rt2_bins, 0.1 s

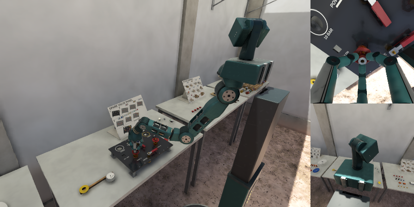R 495 279 128, 0 0 -100, -95 -30 0, 21, tips 0 -19 153, 17 10 152, -16 9 153. Base. Camera -239 830 899, 65 -64 -42, -69 -72 4

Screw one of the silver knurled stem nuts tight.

0 128 127 128 127 128 97 250 128 130 128 127 127 128 129 127 128 128 128 128
